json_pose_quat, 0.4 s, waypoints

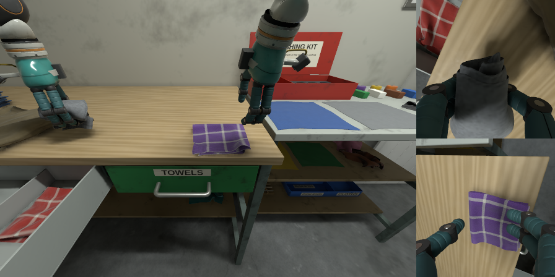R 545 -93 920, 37 9 -93, -92 -11 -38, 59, tips 0 -39 146, 12 37 147, -12 38 146. L 565 381 881, 3 0 -100, 88 47 2, 16, tips 0 17 145, 12 -15 146, -12 -16 146. Base. Head 0 33. Camera 197 0 1056, 84 0 -54, 0 -100 0
{"right": {"position": [0.545, -0.093, 0.920], "rotation": [0.158, -0.737, 0.648, -0.110], "gripper": 0.059, "thumb": [0.000, -0.039, 0.146], "index": [0.012, 0.037, 0.147], "middle": [-0.012, 0.038, 0.146]}, "left": {"position": [0.565, 0.381, 0.881], "rotation": [0.012, 0.514, 0.858, 0.007], "gripper": 0.016, "thumb": [0.000, 0.017, 0.145], "index": [0.012, -0.015, 0.146], "middle": [-0.012, -0.016, 0.146]}, "base": [0.000, 0.000, 0.000], "head": [0.000, 0.576]}

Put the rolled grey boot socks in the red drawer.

{"right": {"rotation": [0.158, -0.739, 0.645, -0.110], "index": [0.012, 0.038, 0.147]}, "left": {"position": [0.560, 0.381, 0.885], "rotation": [0.016, 0.390, 0.921, 0.003], "gripper": 0.000, "thumb": [0.000, 0.014, 0.144], "index": [0.012, -0.013, 0.146], "middle": [-0.012, -0.013, 0.145]}, "head": [0.011, 0.575]}
